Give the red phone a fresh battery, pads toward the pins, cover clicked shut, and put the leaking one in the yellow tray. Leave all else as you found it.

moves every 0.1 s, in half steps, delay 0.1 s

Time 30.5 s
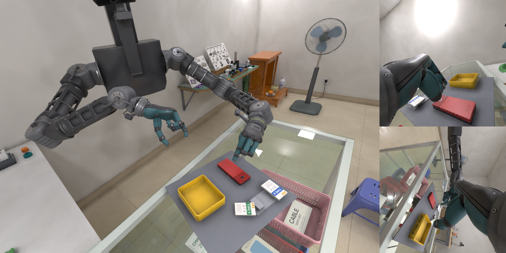C532 R479586375541565436584500554040t515509624i515584625m506544575r490540566e355581391 L526600359447569451513564576000t521456580i517453624m506456575r490460566e538591487

R609522505 L524512491486496497500
R604526502 L513504495493498496500
R590530489498500500500 L507502497
R576534480
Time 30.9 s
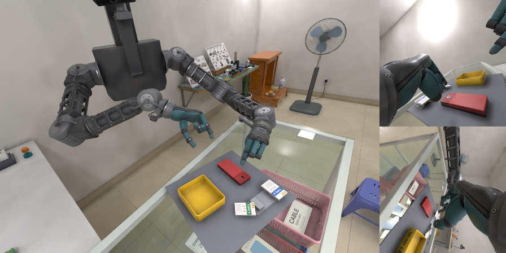C532 R504591376541565436584500554040t515509624i515584625m506544575r490540566e376582393 L532602357450565442513572569000t521456580i517453624m506456575r490460566e535594485

R560540470
R550540466
R540538466
R533530472
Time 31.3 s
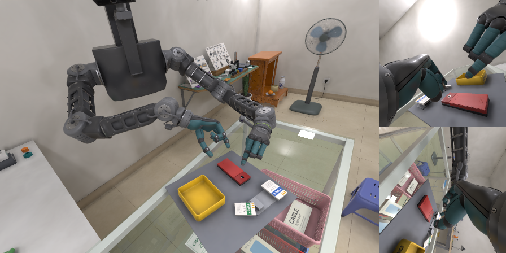C532 R516599370541564435584500554040t515509624i515584625m506544575r490540566e388582396 L532602356450565442513572569000t521456580i517453624m506456574r490460566e535594484

R518518483
R508508493500498500500
hold
hold
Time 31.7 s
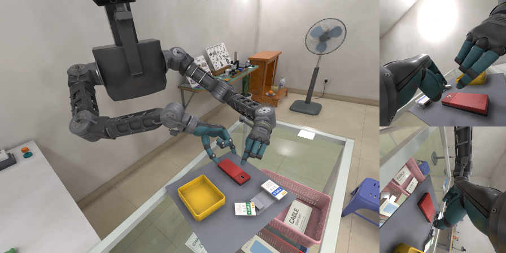C532 R519603367542564436584500555040t515509624i515584625m506544575r490540566e393581398 L532602356450565442513572569000t521456580i517453624m506456575r490460566e535594484

hold
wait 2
R507508497i500501500 L498512498
R515520495 L495526497498500500500
R522534493 L493540496
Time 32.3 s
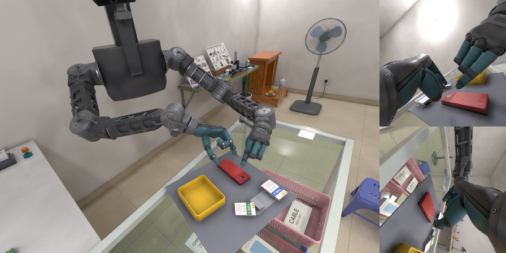C532 R520604366542564436584500555040t515509624i515584625m506544575r490540566e393581398 L532603356450565442513572569000t521456580i517453624m506456574r490460566e534594484

R521542490 L492544498
R517542485500502500500 L494536499
R511536486 L498524500
R508528490 L500516500
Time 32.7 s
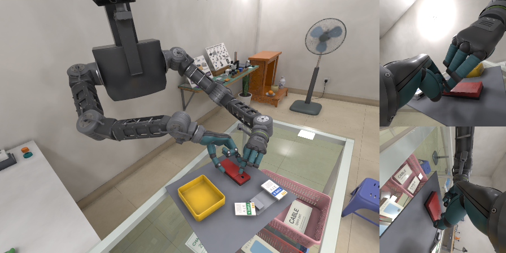C532 R524611364541564436584500554041t515509624i515585625m506544575r490540566e398582401 L531611356450564442513572568000t521456580i517453624m506456574r490460566e531597483

R506522493 L498516500
R503516495 L498516500e500502500
R501512494 L500520500e500500500
R501508496 L500524500
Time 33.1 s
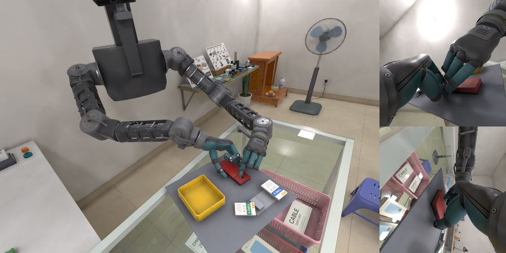C532 R525615363541564435584500554041t515509624i515585625m506544575r490540566e399583402 L531613356450564441513573568000t521456580i517452624m506456575r490460566e531598483

L498528502
hold
hold
hold
R498502500t501505500i500496500 L496530499t501500500i500503499
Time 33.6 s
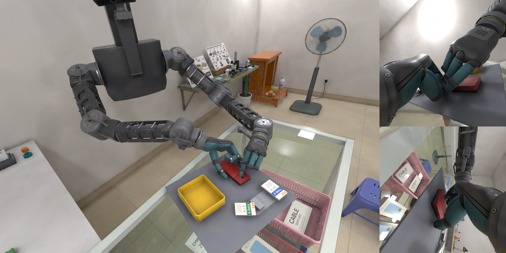C532 R526616362541564435584500554041t514508624i515585625m506544575r490540566e400584402 L531613356450563441513573567000t521456580i517450625m506456574r490460566e531598483

R496500501t501512500i501487500m500500498r500500498 L496534499502498498500
Rt502525497i502475497m500500497r500500497 Li500504499
Rt503534492i504466492m500500497r500500497
Rt503531492i504471491m500500497r500500497 Li500505498
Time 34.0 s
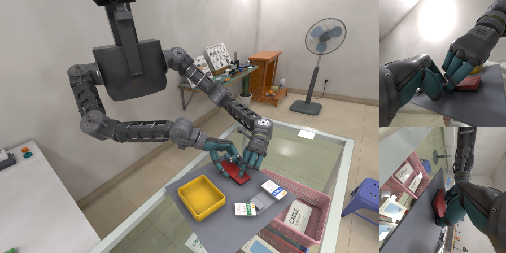C532 R525616362541564435584500554027t515517624i515575625m506544572r490540564e399584402 L531613356450562440513574566000t522456580i517449626m506456574r490460566e530598483

Rt503532491i504468490m500500497r500500497
Rm500500497r500500497
Rm500500497r500500497 Li501508498
Rm500500497r500501497
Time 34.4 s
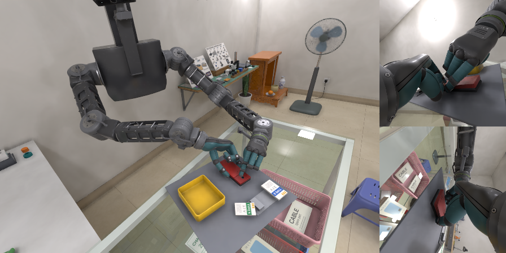C532 R525616362541564435584500554026t514518624i515575625m506544569r490540561e399584402 L531613356450562440513574566000t522456580i517448626m506456574r490460566e530598483

R498498502 Li501509497
R498492502t505532491m500500497r500501498
R495486503t504528492i503471491m500500497r500501498
R495482505t503520495i502480495r500501498 Li501508497
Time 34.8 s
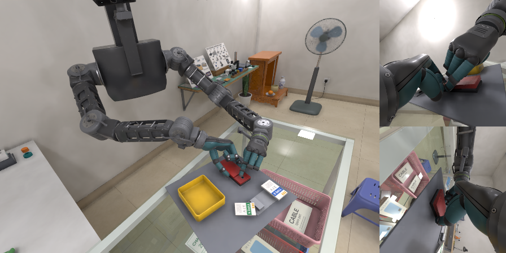C532 R525615362541564435584500554026t515518624i515575625m506544565r490541558e399583402 L531613356450562440513574566000t522456580i517450625m506456574r490460566e530598483

R495486503t501516497i502484497m500501498 Lt499500500
Rt501520496i503481496r500501499 Li501509497
R498500502t501515498i502486498
Rt501518497i502483497 Li502510496
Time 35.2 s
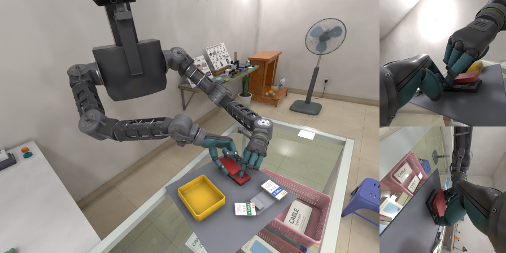C532 R525612363541564435584500554027t515517624i515575625m506545563r490543556e399583401 L531613356450562440513574566000t521455580i517450625m506456574r490460566e530598483

Rt501522495i502479495
Rt501525494i502476494
Rt501528493i503472492 Li501509497
R497502503t502530491i504469490
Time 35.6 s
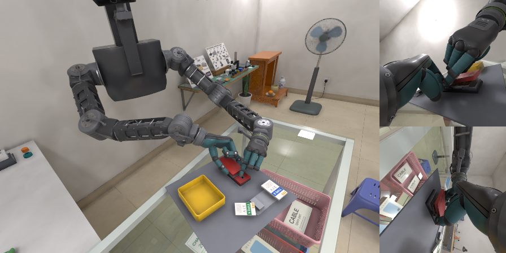C532 R525612363541564435584500554027t515518624i515575625m506545562r490543556e399583401 L531613355450562440512574566000t521456580i518452625m506456574r490460566e530598483

R495502503t503532491i505468490
Rt502532491
hold
Rt502529492i502471491
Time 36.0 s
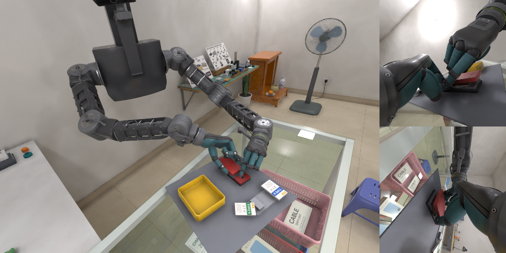C532 R525612363541564435584500554027t514518624i517575625m506545562r490543556e398583401 L531613355450562440512574566000t521456580i517451625m506456574r490460566e530598483

Rt503520496i500480495
R497502503t503512498i500487498
R494496509t503511498i501489498 L498524502i502511496
R491488514t501510498i501490498 L498512502
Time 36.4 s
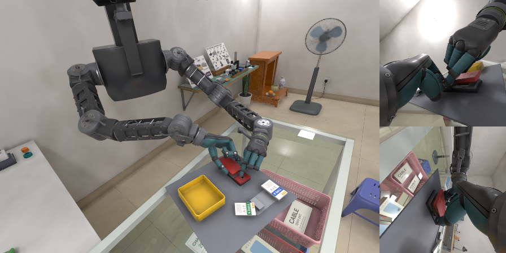C532 R525612363541564435584500554028t515518624i515575625m506545562r490543556e398583401 L531613355450562440512574566000t521456580i517451625m506456574r490460566e530598483

R486470519 L498500502
R482454519t500512498i501488498e479486483 L498486502
R473440511t500513498i501487498e472478478 L498466502
R465440501t500514498i501486498 L500444500i501507496
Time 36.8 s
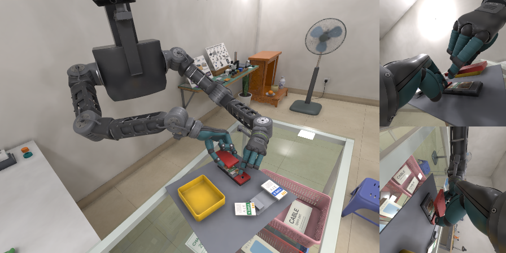C532 R521605367541564435584500554028t515517624i515575625m506545562r490543556e395582399 L531611356450564441513572568000t520456580i519457623m506456574r490460566e531598483

R467450493t501516497i502485497 L502426498i499498501
R477468493t501517497i502483497 L500420498
R488484497 L500432500i498493503
Rt501516497i502484497 L500452502e518478504
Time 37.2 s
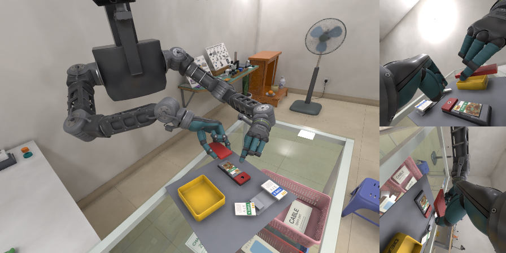C532 R516597366541564435584500554028t515517624i515575625m506545562r490543556e390579395 L531599355451564441513572568000t521456580i518457623m506456574r490460566e535593484

L500476502i499497501
hold
L500500500
hold
hold
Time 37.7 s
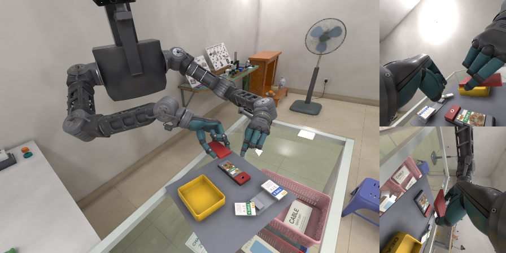C532 R515596366541564435584500554028t515517624i516575625m506545562r490543556e389579395 L531592356451564441513572568000t521456580i517452625m506456574r490460566e537590485

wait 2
R502500498
hold
R502498498
hold
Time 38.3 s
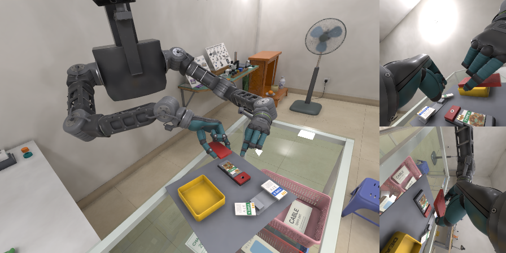C532 R516596366541564435584500554028t515517624i516575625m506545562r490543556e390579395 L531592356451564441513572568000t521456580i517452625m506456574r490460566e537590485

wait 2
L502500500
L505500503 B500500498
L510500508500498500500 B500499496
L515500514 B500499493
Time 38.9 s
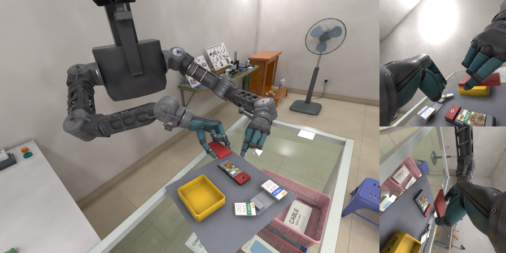C532 R515596365541564435584500554028t515517624i516575625m506545562r490543556e390578395 L531592356450564441513572568000t521456580i517452625m506456574r490460566e537590485

R500502500 L520500519500496500500 B501498491
L526500524500496500500 B501498488
L531500527500494500500 B501498486
L534502532500494500500 B501498484
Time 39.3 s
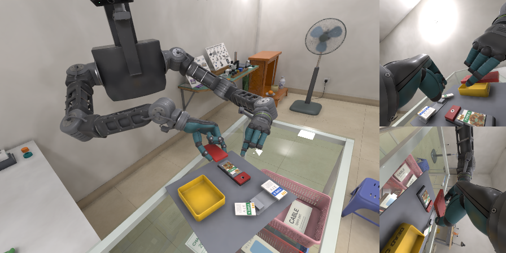C532 R511596362539564434586500551028t515517624i516575625m506545562r490543556e387578396 L531592356450564441513572568000t521456580i517452625m506456574r490460566e538591485

L539500535500492500500 B502497483
L543500538500492500500 B502496481
L544500540500492500500e521496545 B502496480
L546500545500492500500e522494548 B502496478
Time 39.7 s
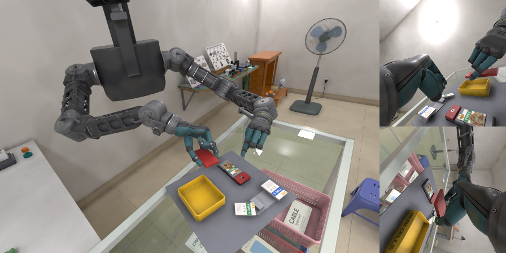C532 R503596356536564432588500547028t515517624i516575625m506545562r490543556e381579396 L531592356451564441513572568000t521456580i517452625m506456574r490460566e540591486

L551502548500490500500e522494552 B502496477
L553498548500490500500 B502496476
L553500548500490500500 B503496475
L555500551500492500500 B503496475
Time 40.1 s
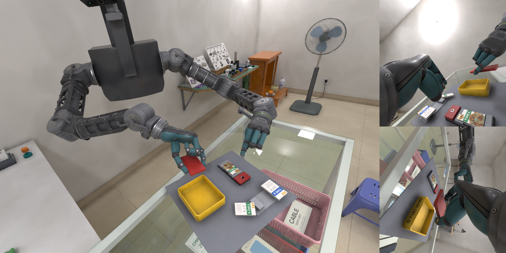C532 R492596349531564430591500541028t515517624i516575625m506545562r490543556e373578397 L531592356451564441513572568000t521456580i517452625m506456574r490460566e542590487

L556500551500490500500 B503496474
L554500553500490500500 B503496474
L554502553500490500500 B503496474
L553500550500490500500e518484557 B502496475
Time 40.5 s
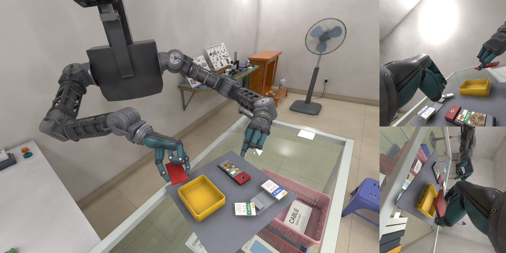C532 R480596342526564428594500534028t515517624i516575625m506545562r490543556e364578398 L531592356451564441513572568000t521456580i517452625m506456574r490460566e544589486

L553500550500490500500e519482555 B503496476
L551498550500492500500e515484552 B503496477
L548498545500492500500e510488549 B503496478
L542500542500492500500e511486545 B503497479
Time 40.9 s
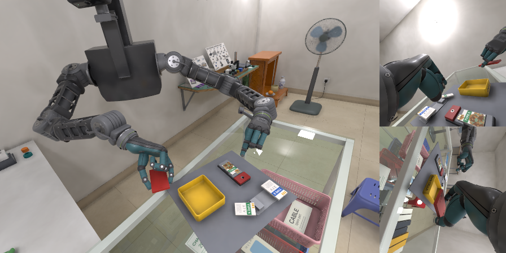C532 R468596336521564426596500528028t515517624i516575625m506545562r490543556e356579400 L531592356451564441513572568000t521456580i517452625m506456574r490460566e545586487

L541502539500492500500 B503497480
L539500535500494500500 B502497482
L534498534500494500500 B502498484
L528502531 B502498486
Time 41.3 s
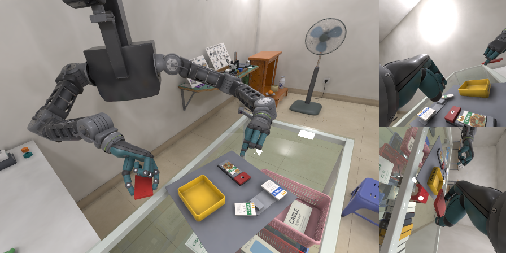C532 R458596332517564425597500523028t515517624i516575625m506545562r490543556e350579402 L531592356451564441513572568000t521456580i517452625m506456574r490460566e545584487

L527500524500496500500 B501498488
L520500519500496500500 B501499490
L513500515500496500500 B501499492
L512498509 B501499494
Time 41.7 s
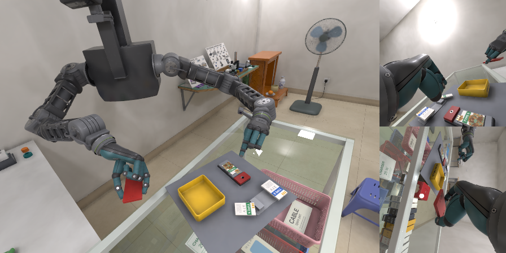C532 R452596330515564425598500520028t515517624i516575625m506545562r490543556e346579404 L530592356450564441513572568000t521456580i517452625m506456574r490460566e545583487

L507500506
hold
Rt502516498
hold
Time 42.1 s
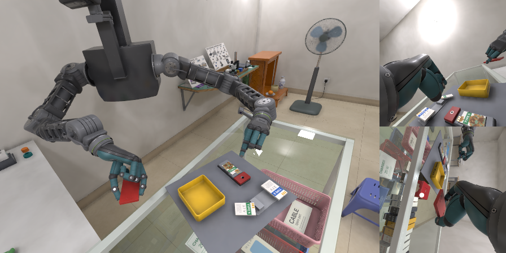C532 R451596329514564425598500519028t515517624i516575625m506545562r490543556e345579404 L531592355450564441514572568000t521456580i517452625m506456574r490460566e545583486

hold
hold
Lt500500502i499497501
Lt500502516i498483504
Lt497518538i497466504
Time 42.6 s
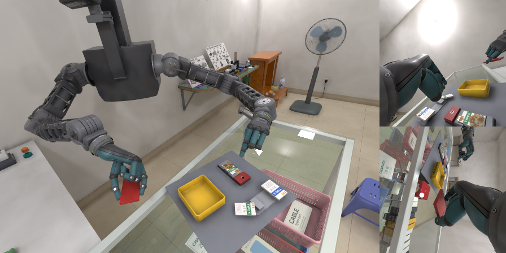C532 R451596329514564425598500519028t515517624i516575625m506545562r490543556e345579404 L531592355450564441514572568000t521456580i517451625m506456575r490460566e545583486

Lt495546540i499457500
Lt495551525i500461496
Li501477496
Lt499517499i500487497
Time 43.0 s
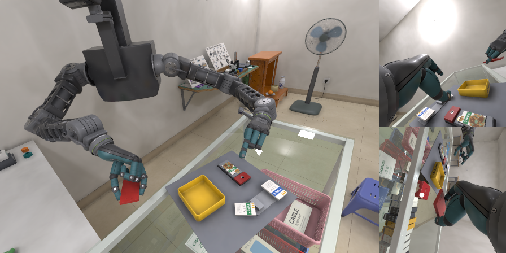C532 R451596329514564425598500519028t515517624i516575625m506545562r490543556e345579404 L531592355450564441514572568034t517484623i515415628m506456575r490460566e545583486

Lt500507499i500492498
hold
hold
L500502500503504495500t500491501i500506501
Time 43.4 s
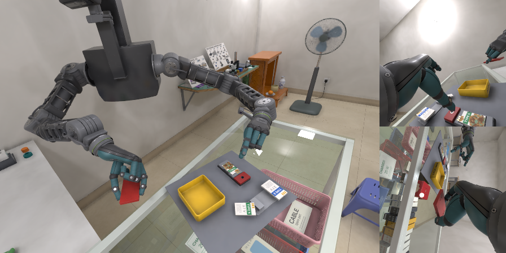C532 R451596329514564425598500519028t515517624i516575625m506545562r490543556e345579404 L531592355450564441514572568070t515511623i515397624m506456574r490460566e545583486

L498504500506508489500t500484500i500512501e504490489
L496506499510514482500t500485497i500511500
L496512499515518477500t500488492i500506498
L496512499516520473500t501488484i500508488
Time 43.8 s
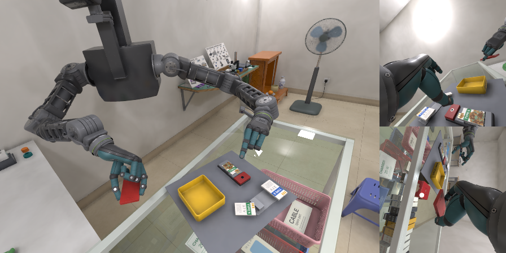C532 R451596329514564425598500519028t515517624i516575625m506545562r490543556e345579404 L530593356452570447522568570049t515497623i515409626m506456574r490460566e545581484

L496512499516520473500t501489486i501512482
L494512499516522475500t501490491i501510485
L496512499518522473500t500496497i501508493
L494512499518520473500t500497499i500503498
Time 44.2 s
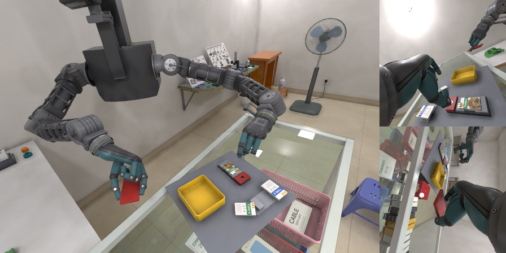C532 R451596329514564425598500519028t515517624i516575625m506545562r490543556e345579404 L530596356458582460541556572030t517484608i516421611m506456574r490460566e547575478

L494512501516520473500t499500499i500501499
L494514501516520473500t500497499i500502499m500500499r500500499
L494514501518520473500t500499500i500501500m500500499r500499500
L492514498518520473500t500498500i500503500
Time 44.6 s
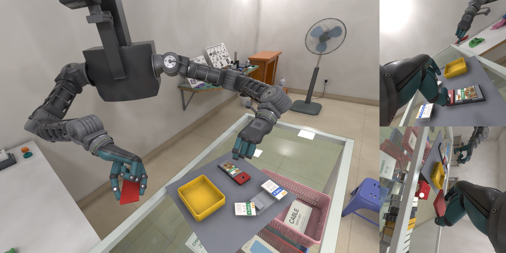C532 R451596329514564425598500519028t515517624i516575625m506545562r490543556e345579404 L529599357472593477563536569024t516480606i516425607m506456574r490460566e546574470

L492514498516522473500t500495499i501506499m500500497r500500497
L492514500516522473500t500500499i500501500m500500501r500501500
L492514500516520473500t500502501i500498501
L494512501513516478500t500503501m500500502r500500502
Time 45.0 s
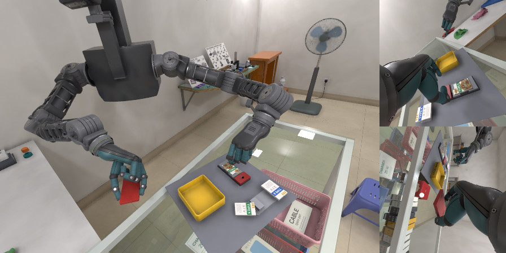C532 R451596329514564425598500519028t515517624i516575625m506545562r490543556e345579404 L528603357488599491577515562018t516477605i517430607m506456572r490460564e543574460

L496510499510512484500
L498506500506508491500
hold
hold
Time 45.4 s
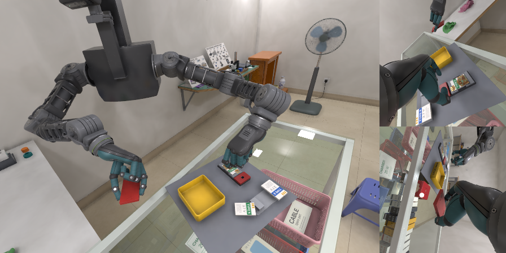C532 R451596329514564425598500519028t515517624i516575625m506545562r490543556e345579404 L528605357499600499584501555023t516479606i517427608m506456574r490460566e541573455

hold
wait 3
L494510511
L485520521502502498500
L481530533
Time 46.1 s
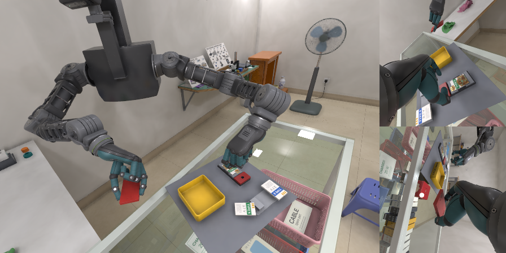C532 R451596329514564425598500519028t515517624i516575625m506545562r490543556e345579404 L527605357500600499584501555023t516479606i517427608m506456574r490460566e541573455

L478532534
L484534525500502500500
L493534513
L500528502
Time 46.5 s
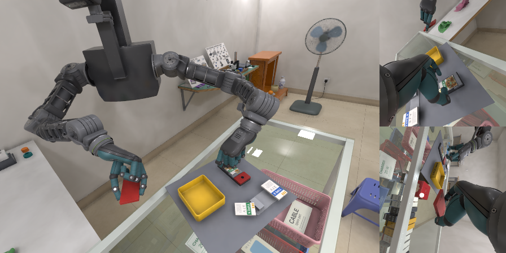C532 R451596329514564425598500519028t515517624i516575625m506545562r490543556e345579404 L523611364501600500584499553023t516479606i517427608m506456574r490460566e544574462

Rt500516497 L500522500
L500520500
L500518500
L500510500
